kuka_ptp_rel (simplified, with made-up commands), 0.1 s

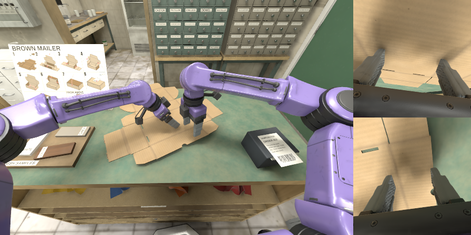R joints 115 38 78 101 -31 -114 -11, 468 -128 49, -6 -2 -100, -94 -33 7, 63. L joints 113 20 69 86 -44 -55 -1, 561 -56 21, 17 -51 -84, 95 32 0, 91. Torso joints 615. Base. Head -9 45. Camera 130 -13 453, 70 -11 -71, -16 -99 0

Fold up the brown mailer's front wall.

R: PTP_REL {A1 -0.88, A2 2.48, A3 0.77, A4 3.56, A5 -4.56, A6 3.09, A7 -0.34}
R: GRIP(64.7)
L: PTP_REL {A1 -0.18, A2 -0.03, A3 -0.04, A4 -0.14, A5 -0.02, A6 0.07, A7 -0.17}
L: GRIP(91.0)
SET_base({forward 0.0, left 0.0, turn_left -0.05})
